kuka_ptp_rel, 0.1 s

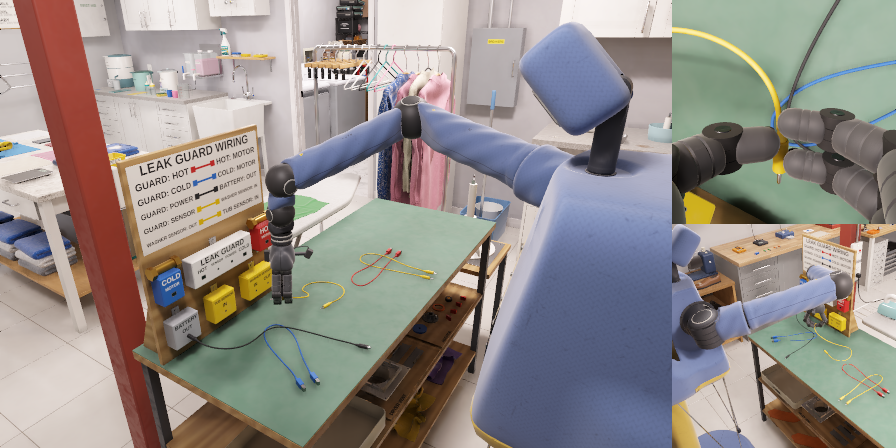R joints 102 23 -111 96 -70 10 35, 789 -43 98, -1 6 -100, -61 79 5, 0, tips 0 -14 159, 15 5 161, -15 11 161. Torso joints 691. Base. Camera -22 801 843, 54 -74 -40, -81 -58 -2

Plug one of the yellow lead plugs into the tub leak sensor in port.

PTP_REL {A1 -0.54, A2 -2.15, A3 0.82, A4 -1.10, A5 -0.77, A6 -0.86, A7 8.51}
GRIP(0.5)
SET_index({index_x 0.0, index_y -1.0, index_z -0.9})
SET_middle({middle_x 0.0, middle_y -1.0, middle_z -0.6})
